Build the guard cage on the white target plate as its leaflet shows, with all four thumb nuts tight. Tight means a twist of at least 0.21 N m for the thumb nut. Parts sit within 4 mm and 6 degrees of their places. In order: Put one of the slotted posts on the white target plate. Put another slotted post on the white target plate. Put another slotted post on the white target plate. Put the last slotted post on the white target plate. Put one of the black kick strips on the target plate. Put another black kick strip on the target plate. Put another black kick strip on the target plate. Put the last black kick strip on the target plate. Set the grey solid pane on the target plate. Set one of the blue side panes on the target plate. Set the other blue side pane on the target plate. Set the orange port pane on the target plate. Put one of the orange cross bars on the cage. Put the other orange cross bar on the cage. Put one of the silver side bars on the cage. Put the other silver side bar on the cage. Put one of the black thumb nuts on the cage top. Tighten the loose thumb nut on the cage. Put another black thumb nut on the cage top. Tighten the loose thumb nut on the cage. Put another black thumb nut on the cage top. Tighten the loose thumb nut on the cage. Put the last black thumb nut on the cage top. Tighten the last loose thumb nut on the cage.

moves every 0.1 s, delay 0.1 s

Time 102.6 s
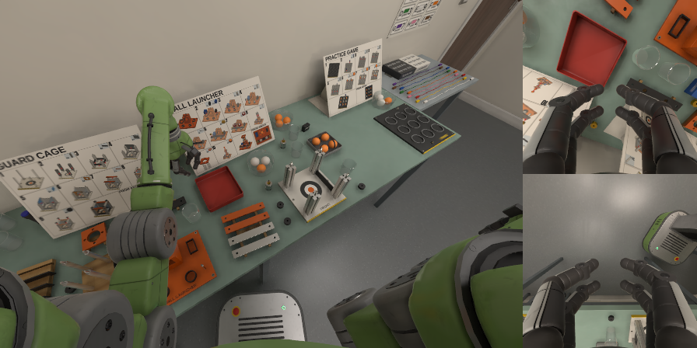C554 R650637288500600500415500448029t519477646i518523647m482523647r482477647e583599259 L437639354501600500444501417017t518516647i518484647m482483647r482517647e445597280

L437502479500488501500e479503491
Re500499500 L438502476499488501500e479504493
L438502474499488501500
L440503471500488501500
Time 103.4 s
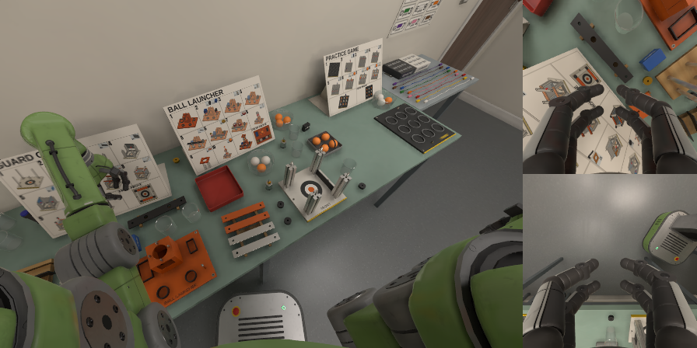C554 R650636288500600500415500448029t519477646i518523647m482523647r482477647e583598259 L381641329501600500478501402017t518516647i518484647m482483647r482517647e427599271

L450503457500488501500
L451503455499488501500
L452502454499487501500
L453503454500487501500
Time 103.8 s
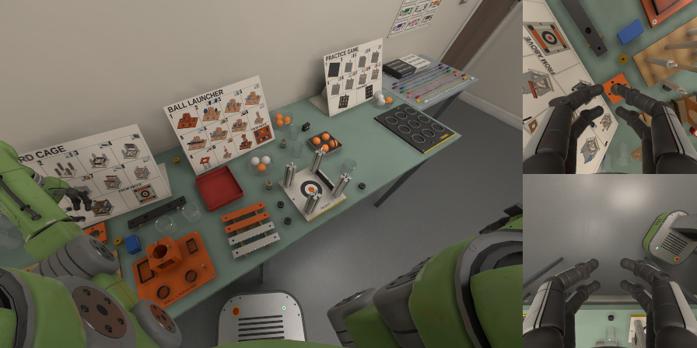C554 R650636288500600500415500448029t519477646i518523647m482523647r482477647e583598259 L362642313501600500494500400017t518516647i518484647m482483647r482517647e419599265

L453503454500487501500
L453503454499486501500
L452503455499485501500
L452504455500485501500
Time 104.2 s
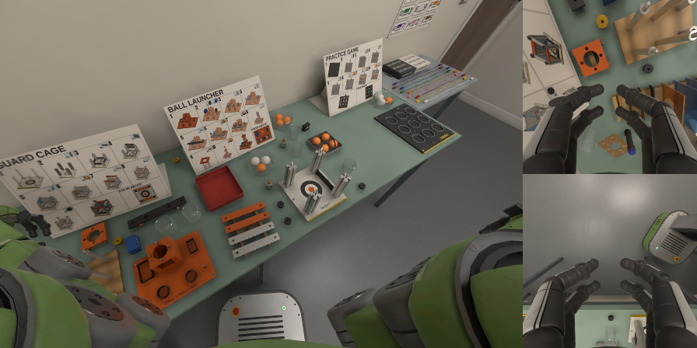C554 R650636288500600500415500448029t519477646i518523647m482523647r482477647e584598259 L339644291501600500518500402017t518516647i518484647m482483647r482517647e408599260

L455507458500486501500
L461511463500487501500
L473514475500491502500
L485514487500495502500
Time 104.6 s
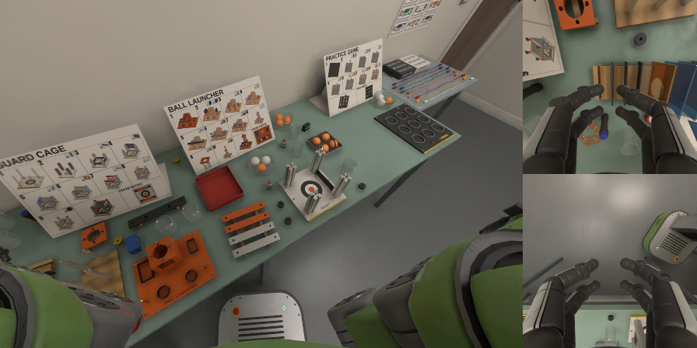C554 R650636288500600500415500448029t519477646i518523647m482523647r482477647e584598259 L321648274502600500537500407017t518516647i518484647m482483647r482517647e395596254

L494508495
L500502499
hold
hold
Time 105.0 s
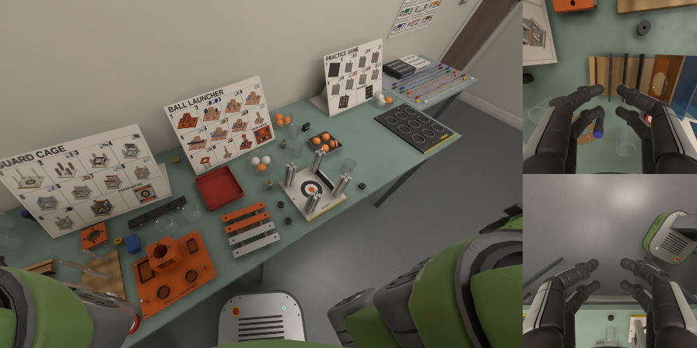C554 R650636288500600500415500448029t519477646i518523647m482523647r482477647e584598259 L318651272501600500539500408017t518516647i518484647m482483647r482517647e392598253

L500499500
hold
L496502498
L490508496499501500500
L488518496
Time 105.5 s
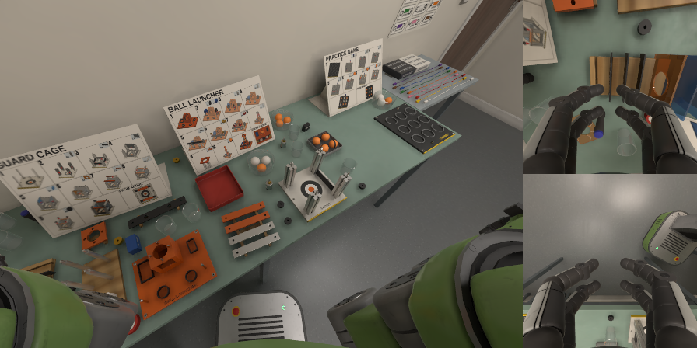C554 R650636288500600500415500448029t519477646i518523647m482523647r482477647e584598259 L317652272500600500539500408017t518516647i518484647m482483647r482517647e392598253

L491529497
L496537498
L499539499
L501534499
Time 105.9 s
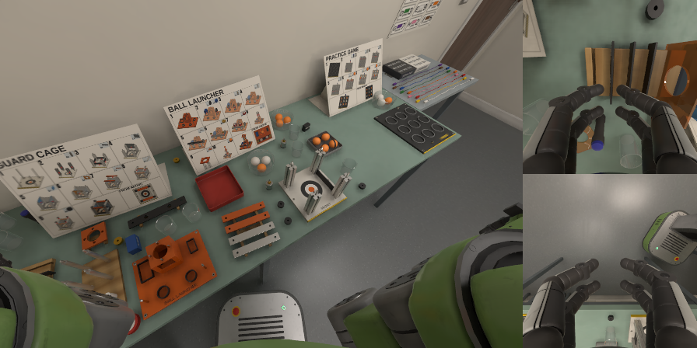C554 R650636288500600500415500448029t519477646i518523647m482523647r482477647e584598259 L314663271501600499539499408017t518516647i518484647m482483647r482517647e388601253

L501523499
L501511499
L501504499
hold
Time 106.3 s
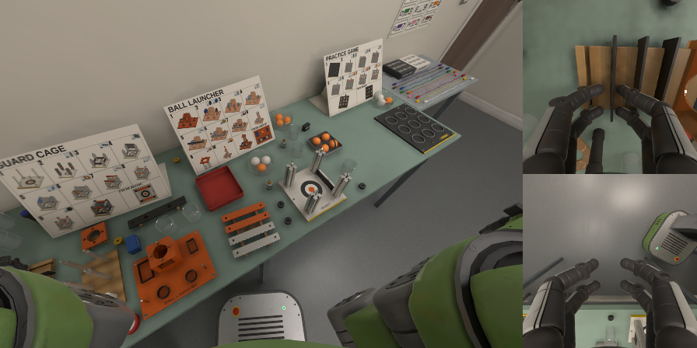C554 R650636288500600500415500448029t519477646i518523647m482523647r482477647e584598259 L314674271501600499538499408017t518516647i518484647m482483647r482517647e388606253

hold
hold
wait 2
L502499499
hold
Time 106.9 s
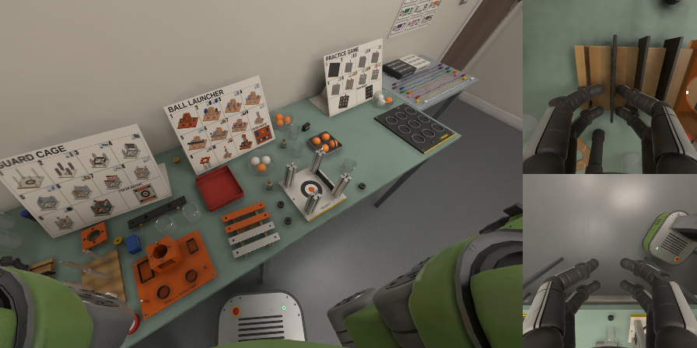C554 R650636288500600500415500448029t519477646i518523647m482523647r482477647e584598259 L314675271500600499539499408017t518516647i518484647m482483647r482517647e388606253

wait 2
L501500499t500495500i500505500m500505500r500495500
L501500498
L502499497t500495500i500505500m500506500r500495500
Lt500495500i500505500m500506500r500494500
